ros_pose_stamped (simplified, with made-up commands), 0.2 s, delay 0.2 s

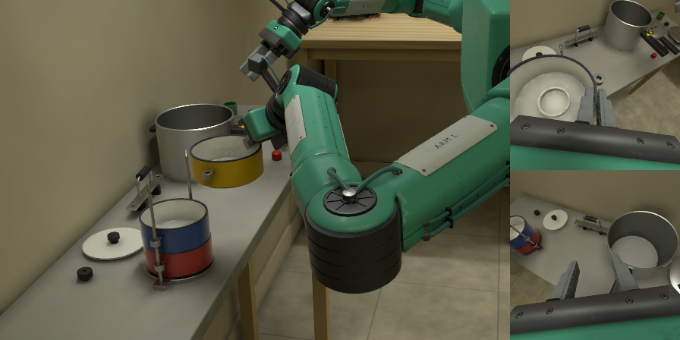R 577 -295 257, 69 32 -65, 42 -91 0, 49. L 524 55 231, 52 -61 -60, -75 -67 2, 6. Base. Camera 327 1273 704, 15 -91 -39, -99 -13 -7
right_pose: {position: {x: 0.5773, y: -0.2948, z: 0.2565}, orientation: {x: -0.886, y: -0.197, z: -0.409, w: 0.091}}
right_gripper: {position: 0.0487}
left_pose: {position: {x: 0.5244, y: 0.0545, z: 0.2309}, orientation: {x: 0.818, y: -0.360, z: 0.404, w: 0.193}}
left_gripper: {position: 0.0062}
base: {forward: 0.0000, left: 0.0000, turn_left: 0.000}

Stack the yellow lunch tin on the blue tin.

right_pose: {position: {x: 0.5775, y: -0.2950, z: 0.2569}, orientation: {x: -0.886, y: -0.197, z: -0.409, w: 0.090}}
left_pose: {position: {x: 0.5534, y: 0.0745, z: 0.2321}, orientation: {x: 0.819, y: -0.357, z: 0.408, w: 0.188}}
left_gripper: {position: 0.0001}
base: {forward: -0.0001, left: -0.0001, turn_left: 0.000}
